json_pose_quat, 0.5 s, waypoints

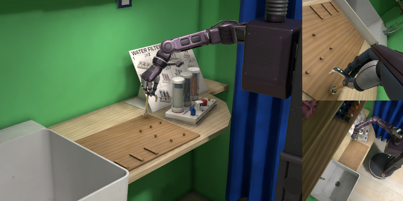R 568 -51 137, 10 -3 -99, 13 99 -1, 7, tips 12 27 105, 20 46 106, 6 47 106, -8 34 56, -18 33 50. Base. Camera -405 1247 733, 56 -75 -36, -80 -60 0
{"arm": {"position": [0.568, -0.051, 0.137], "rotation": [0.051, 0.066, 0.997, -0.010], "gripper": 0.007, "thumb": [0.012, 0.027, 0.105], "index": [0.020, 0.046, 0.106], "middle": [0.006, 0.047, 0.106], "ring": [-0.008, 0.034, 0.056], "little": [-0.018, 0.033, 0.050]}, "base": [0.000, 0.000, 0.000]}

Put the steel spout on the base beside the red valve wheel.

{"arm": {"position": [0.564, -0.054, 0.162], "gripper": 0.000, "thumb": [0.014, 0.042, 0.100], "index": [0.019, 0.041, 0.104], "middle": [0.005, 0.042, 0.103], "ring": [-0.008, 0.034, 0.052], "little": [-0.017, 0.033, 0.047]}}
